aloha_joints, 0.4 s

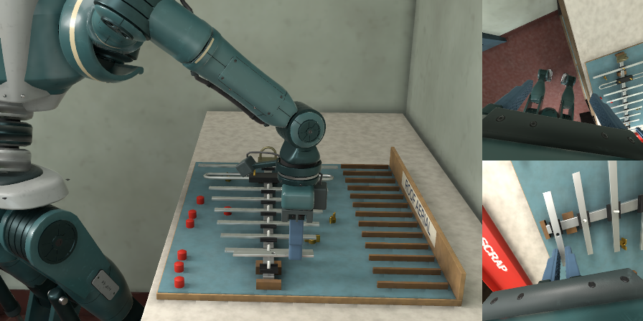R joints 64 135 -108 106 -80 51 -156, 38 -614 71, 0 0 -100, 87 50 0, 11. L joints 110 14 -81 101 -68 99 -90, 352 -10 337, 0 0 -100, 0 -100 0, 110. Torso joints 385. Base. Camera -775 -1076 564, 77 54 -34, 57 -82 0
[1.927, 0.246, -1.416, 1.763, -1.179, 1.731, -1.566, 1.00, 1.114, 2.365, -1.879, 1.854, -1.390, 0.890, -2.723, 0.10, 0.385, 0.000, 0.000, 0.000]

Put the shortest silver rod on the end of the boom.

[1.927, 0.247, -1.416, 1.764, -1.180, 1.730, -1.565, 1.00, 1.115, 2.374, -1.887, 1.867, -1.393, 0.889, -2.768, 0.00, 0.385, 0.000, 0.000, 0.000]
